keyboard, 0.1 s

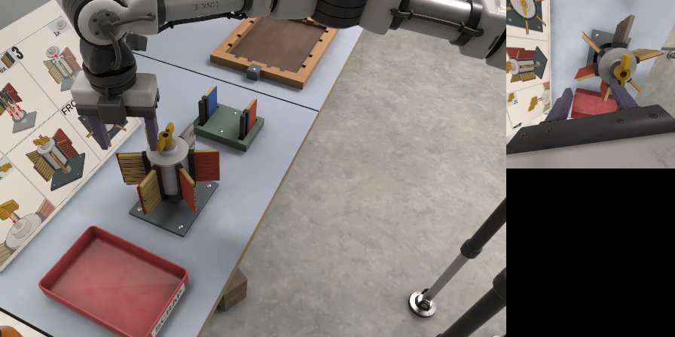R -181 478 480, 0 100 1, 100 0 1, 68. Camera 654, 3 74 67, 100 -4 0

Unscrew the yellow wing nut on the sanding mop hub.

> d12
